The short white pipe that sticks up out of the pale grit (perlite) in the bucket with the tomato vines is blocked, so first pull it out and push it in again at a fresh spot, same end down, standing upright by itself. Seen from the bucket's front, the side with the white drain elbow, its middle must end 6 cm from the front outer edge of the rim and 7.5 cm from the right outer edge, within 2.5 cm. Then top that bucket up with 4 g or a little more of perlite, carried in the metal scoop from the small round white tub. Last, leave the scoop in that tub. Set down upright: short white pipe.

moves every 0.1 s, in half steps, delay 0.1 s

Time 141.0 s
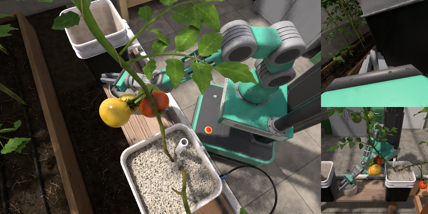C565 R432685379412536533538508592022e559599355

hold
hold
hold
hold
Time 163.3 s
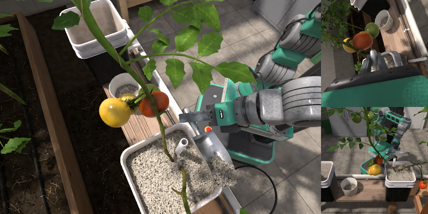C565 R515612296429568518569561539022e611564349

R432450463523466534500
R434454462522462536500
R441460456519458537500
R446464452516456535500
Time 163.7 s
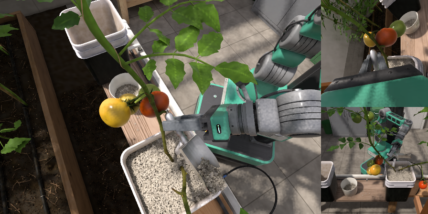C565 R502603287412547508541566563022e611564349

R451468450514454534500
R461474449511452535500
R472480450508450533500
R481484450506450532500
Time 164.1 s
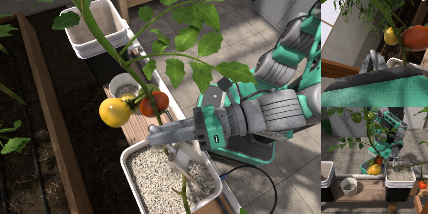C565 R493597277405525482503565576022e614564356

R487486451504450531500
R500488455506456532500
R515488463508464533500
R535490471509476536500
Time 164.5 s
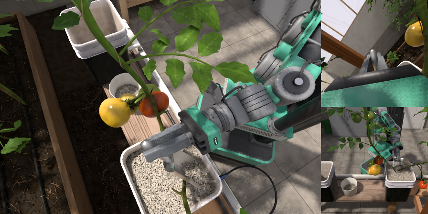C565 R492595268411506456467558574022e616565360

R550492481508488538500
R559492485507494539500
R561492486507496539500
R559492485507496539500
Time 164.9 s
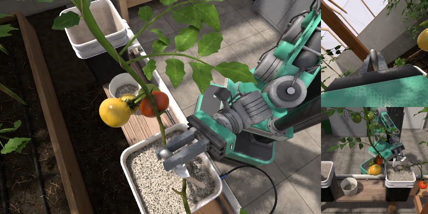C565 R503593265415485450449543575022e617566361

R559494485509496540500
R559494485509496540500
R561494486508496542500
R562492485506496541500
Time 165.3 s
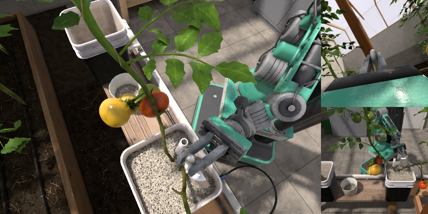C565 R516592262423466446438522575022e615567357

R562494485508496542500
R562492485507496539500
R562494485507496539500
R561494486508496538500
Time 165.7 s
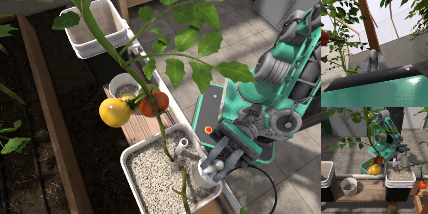C565 R528590259436449442433500574022e612573350

R557496486507496535500
R541496490504496527500
R526498493502498519500
R512498499
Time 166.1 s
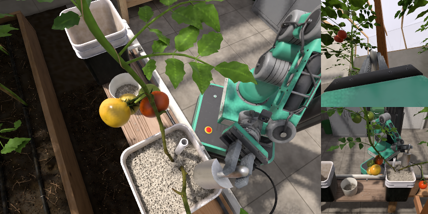C565 R537590256448440438433484572022e611579347

Re506508523
hold
hold
hold
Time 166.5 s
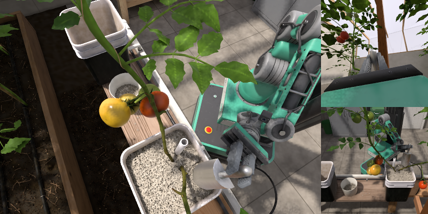C565 R538590256449440439433483572022e612580350

hold
hold
hold
hold
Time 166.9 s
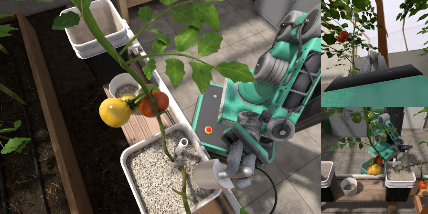C565 R538590257449440439433483572022e612580350

hold
hold
hold
hold
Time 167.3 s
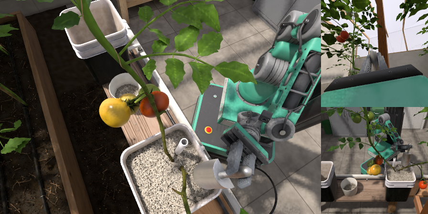C565 R538590257449440439433483572022e612580350

hold
hold
hold
hold
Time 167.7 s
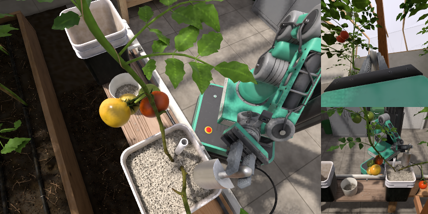C565 R538590257449440439433483572022e612580350

hold
hold
hold
hold
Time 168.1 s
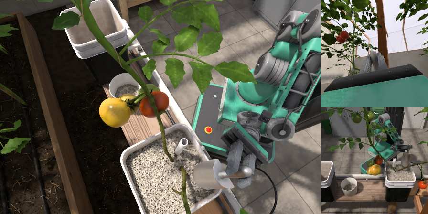C565 R538590257449440439433483572022e612580350

hold
hold
hold
R490498502500502496500
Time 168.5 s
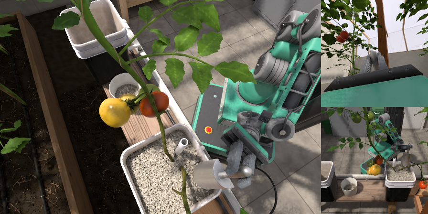C565 R538590257449440439433483572022e612580350

R476496503500502487500
R452496509500504473500
R432496514499506459500
R417498518500508448500
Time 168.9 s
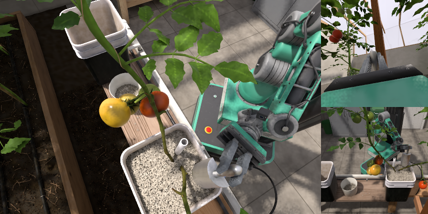C565 R529589258438449440433495574022e613572352

R410500517499506441500
R410500517501506437500
R416500520501506437500
R451502538502506447500
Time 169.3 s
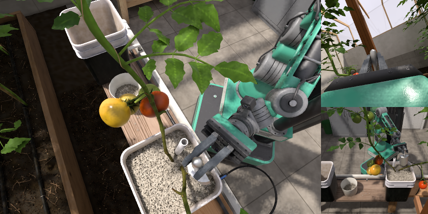C565 R511589261420478444440522577022e618564363

R492506559502506456500
R532508582502508470500
R548512594502510479500
R535520610503516486500
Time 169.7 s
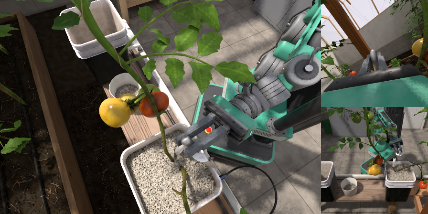C565 R514591276415498448450534580022e629567379

R509526622505524487500
R480532627505530489500
R460532630505534491500
R451534630504536493500
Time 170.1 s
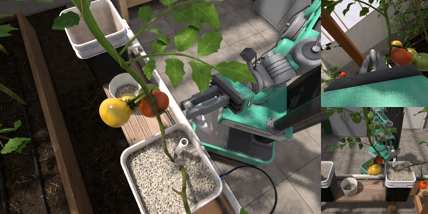C565 R512597301407506464468534588022e638572388

R452532628504536493500
R453532631504536493500
R453532631504536493500
R453536631505536494500
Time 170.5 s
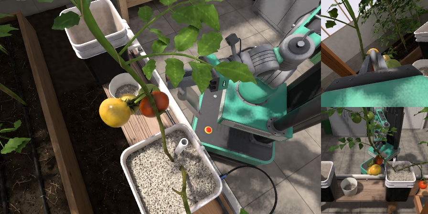C565 R503604326401511487491533594022e643572383

R450534627505534494500
R442538621505530494500
R433542612505526494500
R422548595506520496500
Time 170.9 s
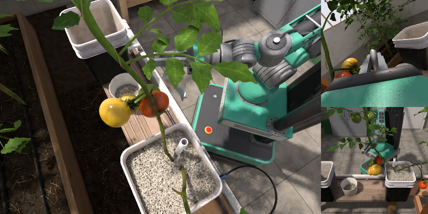C565 R491612350401515507512529595022e640568370

R413550581506516496500
R405554566505510498500
R400554554505506498500
R396556550505502498500
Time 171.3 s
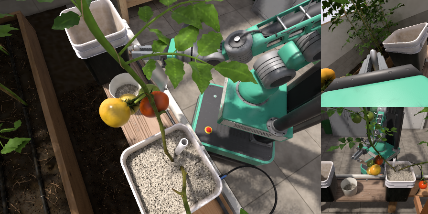C565 R473622364403517516520526595022e618564360

R398558546507502499500
R397558548507502499500
R398558545505502498500
R404552543505500498500
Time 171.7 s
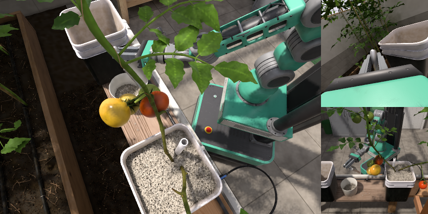C565 R452633373403518518521521595022e594568359

R413548538504500500500
R435534530504502500500
R460522517
R482510509
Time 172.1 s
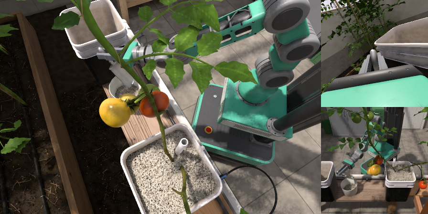C565 R438641379403518519522518596022e579575361

hold
R497498501
hold
R500500500
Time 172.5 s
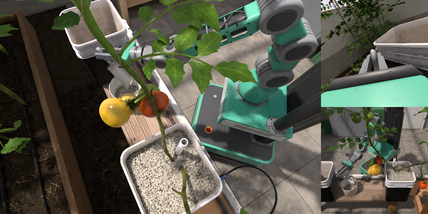C565 R437641379403517519522518596022e578575361

hold
hold
R497510501
R495524502499498497500
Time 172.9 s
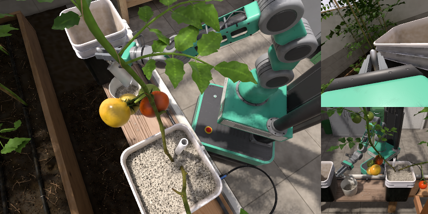C565 R437642379403517519522518596022e578575361

R491548504497498496500
R487562507496498495500
R485576508495498493500
R484576510495498493500
